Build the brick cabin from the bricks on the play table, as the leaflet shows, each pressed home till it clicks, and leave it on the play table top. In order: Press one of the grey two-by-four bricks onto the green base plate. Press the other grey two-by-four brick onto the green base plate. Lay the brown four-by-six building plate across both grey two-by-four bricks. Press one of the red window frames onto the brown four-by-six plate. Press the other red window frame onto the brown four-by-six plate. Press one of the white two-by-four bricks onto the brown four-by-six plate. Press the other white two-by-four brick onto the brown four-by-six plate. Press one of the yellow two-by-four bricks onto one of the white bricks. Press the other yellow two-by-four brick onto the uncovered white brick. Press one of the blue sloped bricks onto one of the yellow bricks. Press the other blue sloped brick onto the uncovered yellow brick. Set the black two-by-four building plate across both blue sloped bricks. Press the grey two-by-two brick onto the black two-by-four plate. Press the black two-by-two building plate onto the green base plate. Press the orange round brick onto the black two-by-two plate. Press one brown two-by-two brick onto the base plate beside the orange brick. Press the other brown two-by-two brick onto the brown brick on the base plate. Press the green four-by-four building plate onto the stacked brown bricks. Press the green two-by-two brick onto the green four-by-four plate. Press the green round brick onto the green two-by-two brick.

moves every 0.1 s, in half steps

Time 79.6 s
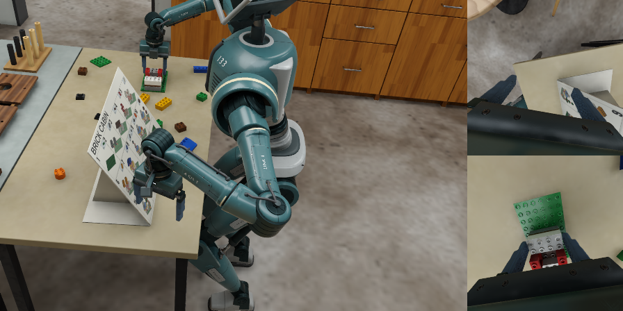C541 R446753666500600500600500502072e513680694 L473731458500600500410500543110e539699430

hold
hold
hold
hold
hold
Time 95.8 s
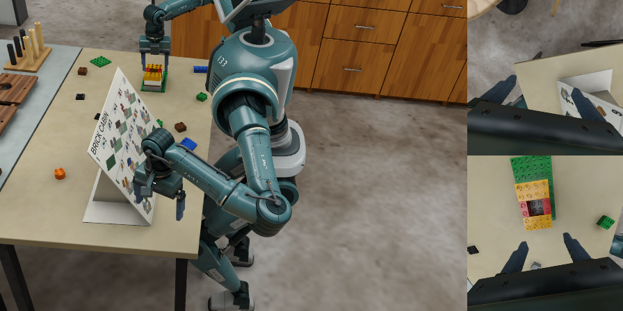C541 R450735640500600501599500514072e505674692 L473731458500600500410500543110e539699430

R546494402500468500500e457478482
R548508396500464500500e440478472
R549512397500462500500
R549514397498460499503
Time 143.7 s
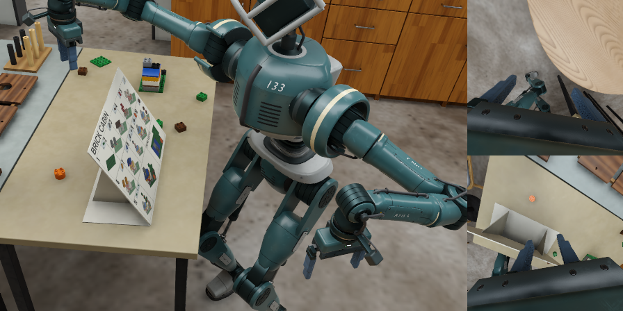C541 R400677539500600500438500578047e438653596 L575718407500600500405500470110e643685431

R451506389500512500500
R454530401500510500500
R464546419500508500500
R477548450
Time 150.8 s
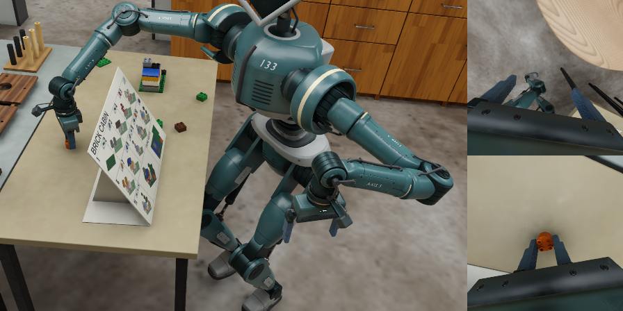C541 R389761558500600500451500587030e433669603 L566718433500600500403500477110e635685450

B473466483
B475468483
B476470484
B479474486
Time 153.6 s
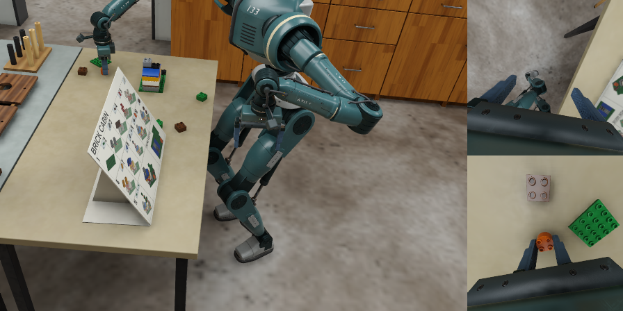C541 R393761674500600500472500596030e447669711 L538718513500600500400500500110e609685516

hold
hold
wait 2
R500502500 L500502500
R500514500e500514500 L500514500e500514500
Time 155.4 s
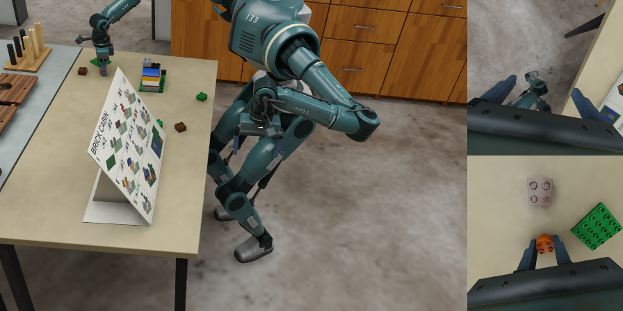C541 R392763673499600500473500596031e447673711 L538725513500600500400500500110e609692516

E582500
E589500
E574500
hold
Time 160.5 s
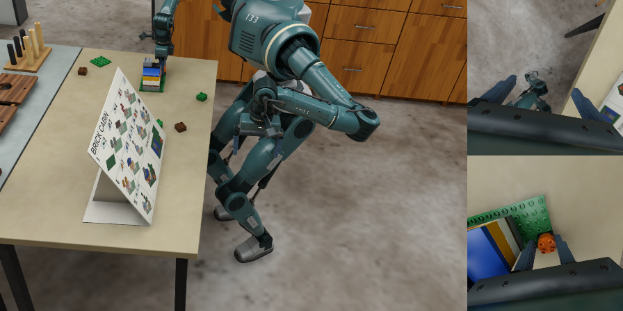C541 R451760681499600500502500600039e474674745 L538725513500600500400500500110e609692516

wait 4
R500500502
hold
hold
hold
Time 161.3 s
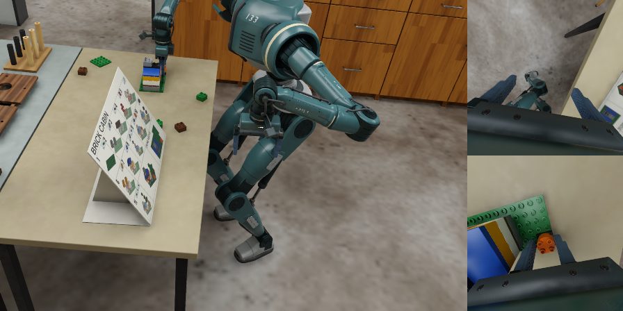C541 R451760681500600500502500600039e475674746 L538725513500600500400500500110e609692516

R500486500
R500464500
R500432498500498500500
R501410492500494500500
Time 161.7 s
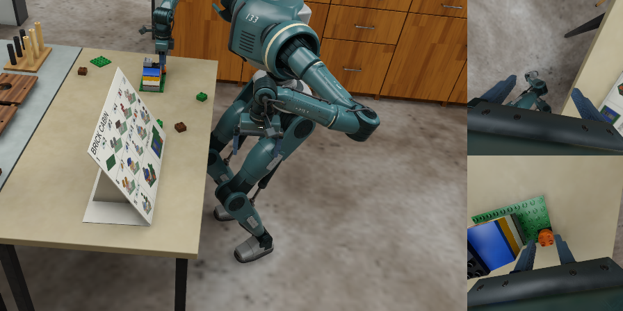C541 R451752681500600500501500600039e478674748 L538725513500600500400500500110e609692516

R510406470500490500500
R516416445502488500503
R524448416502484500500
R532482395500480498500
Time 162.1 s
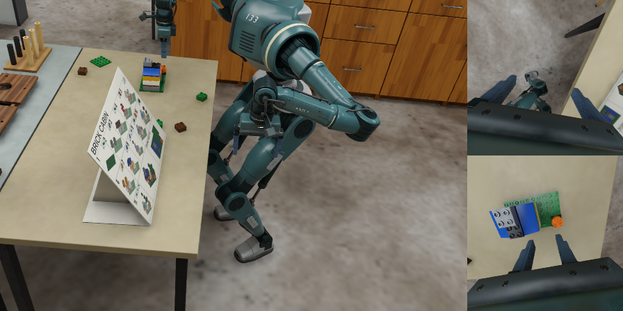C541 R454734669499600500492500600042e470669742 L538725513500600500400500500110e609692516

R538504384500478498500
R536512382500478498503
R538516382498478498500e420484366
R536518382498476500500e436488360
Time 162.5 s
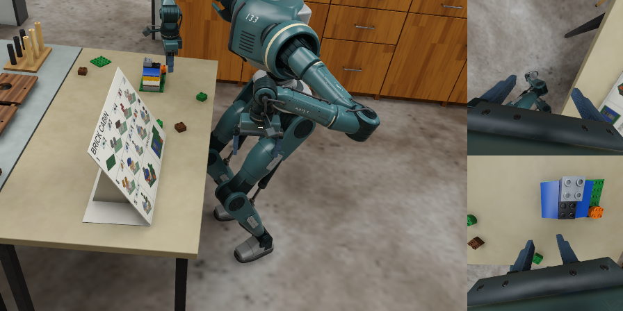C541 R462736644500600500475500597045e450665715 L538725513501600500400501500110e609692516

R536516382498476500500e452498359
R536516380498478498503e468506359
R534516382500478498500
R536516380500478500500
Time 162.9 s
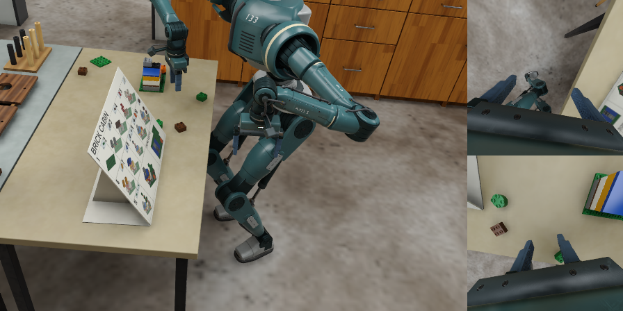C541 R470740618500600501459499591048e442665684 L538725513500600500400500500110e609692516

R534518382498480500500
R532524386498482500500
R527538403498486500500
R520550428498490500503
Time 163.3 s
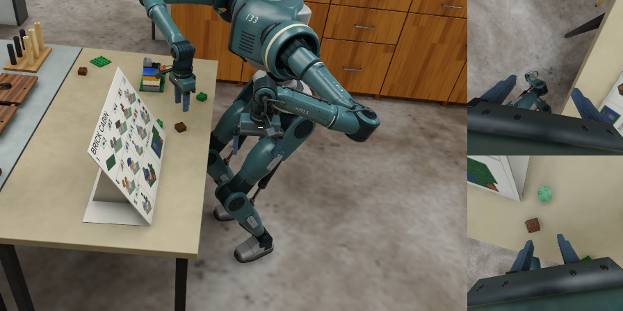C541 R477745594500600501447499585048e445671658 L538725513500600500400500500110e609692516

R511550460498494500500
R502540486
R496524499
hold
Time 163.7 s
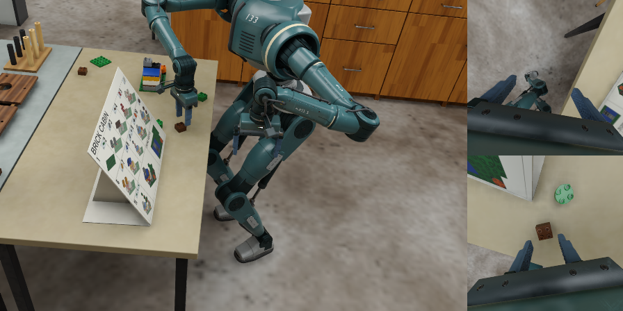C541 R479754588500600500445500583051e447676652 L538725513500600500400500500110e609692516

hold
hold
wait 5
R495504497500500500497
R491512495500500500492
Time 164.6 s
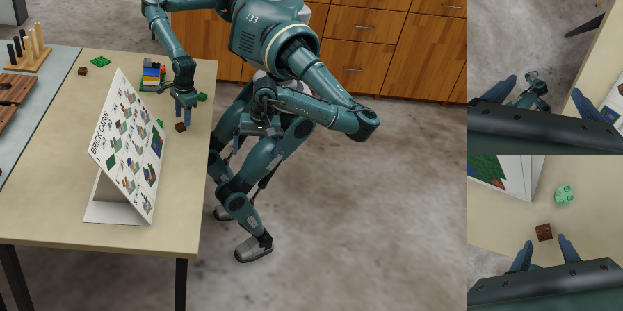C541 R478754588500600500445500583050e447677653 L538725513500600500400500500110e609692516

R493522495
R495528497
R498526498
R498518500498500500496
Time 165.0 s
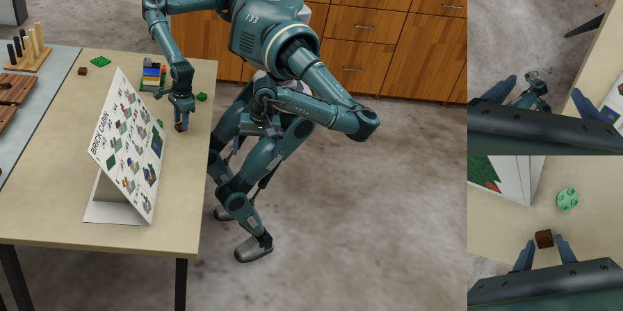C541 R477759587500600500445500583043e448680652 L538725513500600500400500500110e609692516

R500510500
R500506500500500500485
R500504500
hold
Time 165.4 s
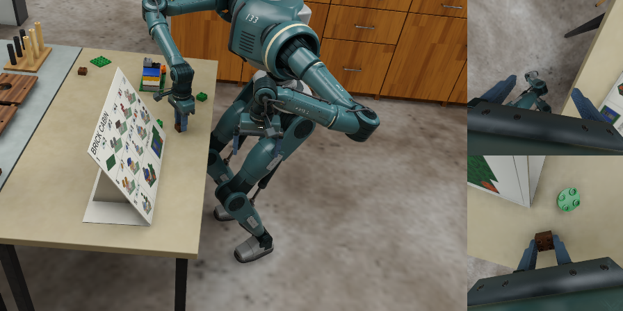C541 R477761587500600500445500583031e448681652 L538725513500600500400500500110e609692516

R500504500
Re501496496
R500504500500500500490
hold
R500502500
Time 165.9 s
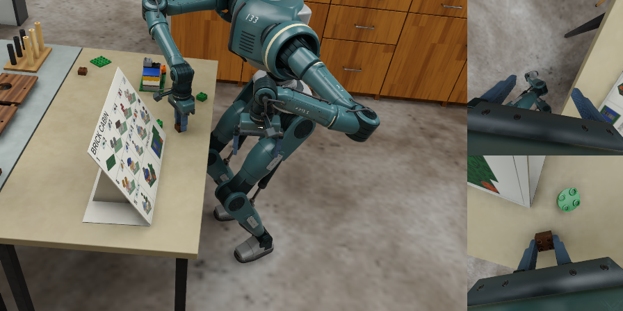C541 R477761587500600499445500583031e448680652 L538725513500600500400500500110e609692516

R500490500
R498472502500498500500
R494444515500494500500
R486426530500490500500
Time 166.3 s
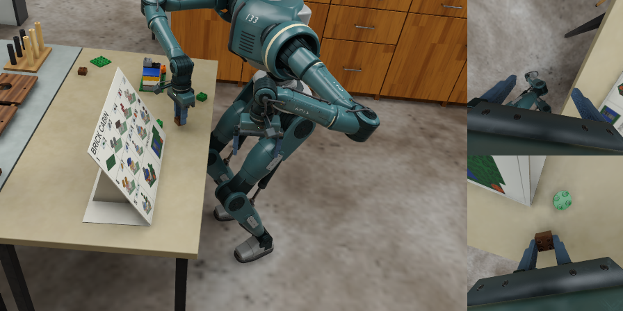C541 R476752589500600499442501581031e447676654 L538725513500600500400500500110e609692516

R474430556500484500500
R463442582502480500500
R457456595502478500500
R455468599500476500500
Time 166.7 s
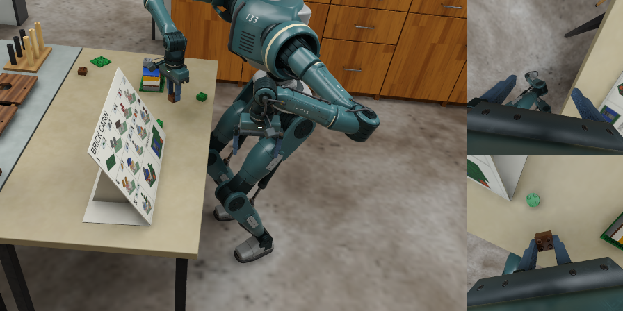C541 R468740607500600499430500572031e442667672 L538725513500600500400500500110e609692516

R454472603500474500500e499478621
R454474603502472500500e510476616
R454474603502470500500
R454474603500470502500
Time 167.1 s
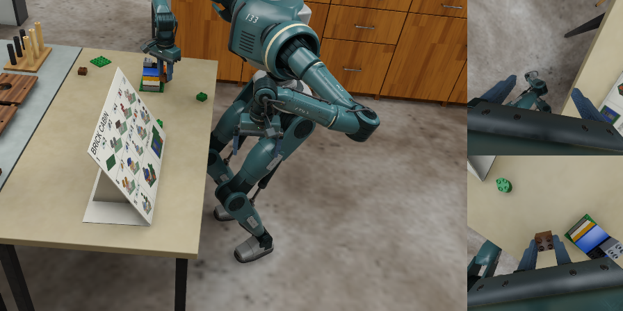C541 R458734630500600499416501555031e444663699 L538725513500600500400500500110e609692516

R454472603500470502500
R454472601502470500500
R452474602502470500500
R451474600500470502500
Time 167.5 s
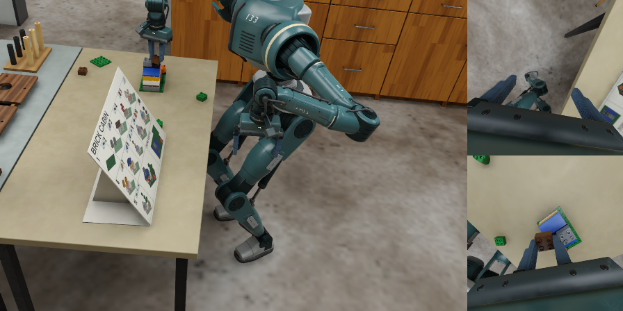C541 R448728653501600499406501535031e455664725 L538725513500600500400500500110e609692516

R452474602500470502500
R454480601502470502500
R460506590502474500500
R464536576502478500500
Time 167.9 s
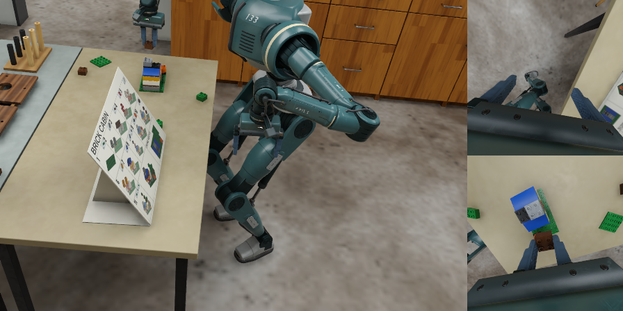C541 R439727674501600499401501515031e469669741 L538725513500600500400500500110e609692516

R473570554502480500500
R481594537500480502500
R489602522500482502500e502512500
R495594511500486500500e489508493
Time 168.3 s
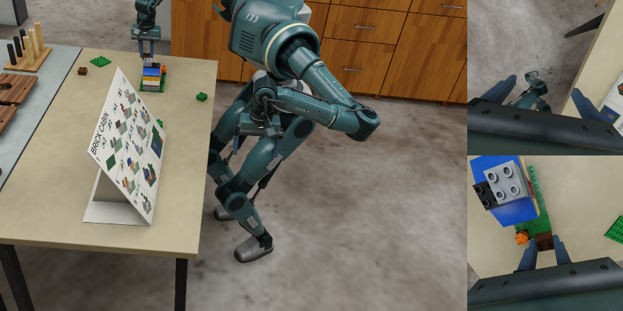C541 R435747681501600500400501501031e472673744 L538725513500600500400500500110e609692516

R498568502500492500500e487508492
R502542500498496500500e491506495
R502518500
hold
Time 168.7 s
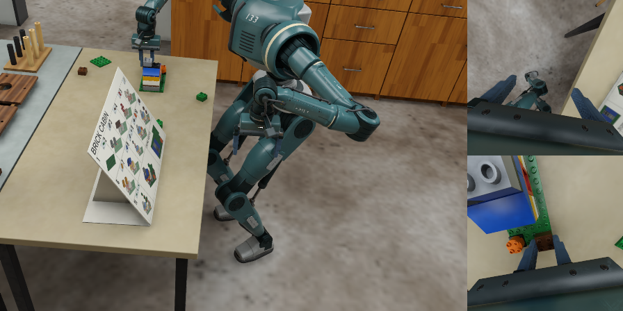C541 R435755682501600499400501498031e471674742 L538725513500600500400500500110e609692516

hold
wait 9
R500506498502500500500
R498514498
R498516500
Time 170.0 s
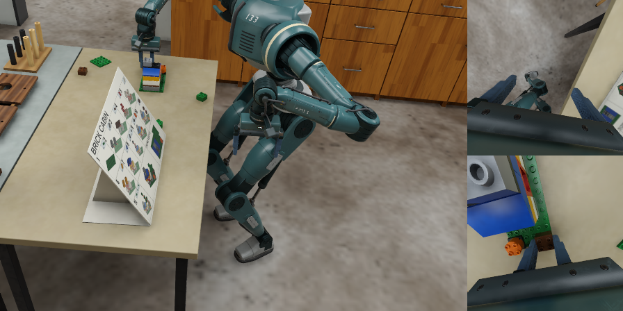C541 R435757681501600500400501498031e470674742 L538725513500600500400500500110e609692516

R500514500
R500514500
R500518500
R500522500
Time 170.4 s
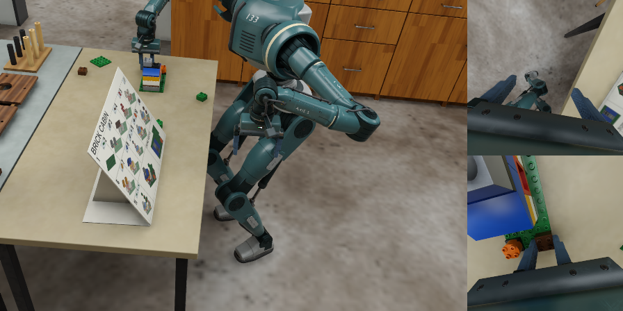C541 R435759681501600501400501498031e469674741 L538725513500600500400500500110e609692516

R500524500
hold
hold
hold
R500512500
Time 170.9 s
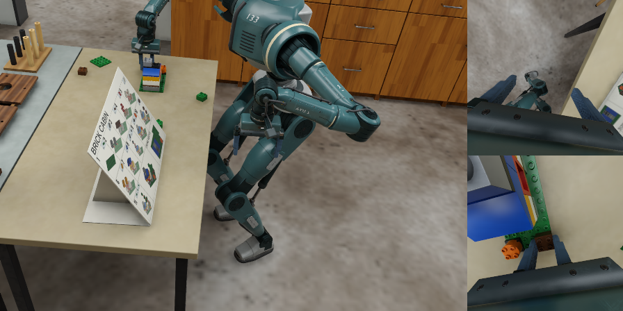C541 R435759681501600501400501498030e468675741 L538725513500600500400500500110e610692516

R500502500500498500510
R500500500500498500508
hold
R500498500
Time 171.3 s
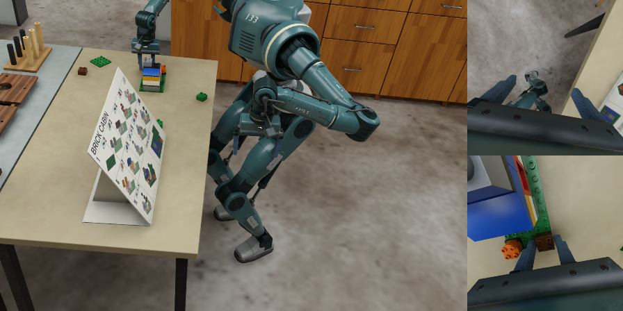C541 R435759681501600501400501497038e469675741 L538725513500600500400500500110e609692516

hold
hold
R500484500
R498466500
R482446499
